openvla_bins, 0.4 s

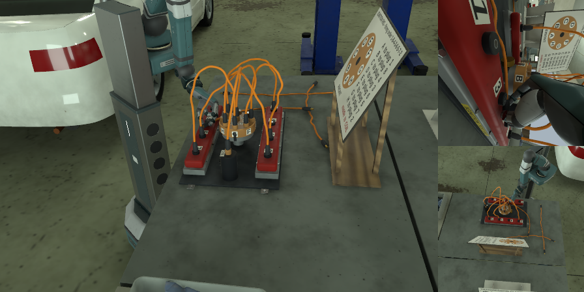R -49 -89 1483, -12 97 -23, 95 5 -31, 6, tips 16 33 123, 16 63 125, 6 44 72. Base. Camera 1660, -7 -83 -55

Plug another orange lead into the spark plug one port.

128 128 128 128 128 128 39 127 120 130 127 134 130 128 128 131 128 128 128
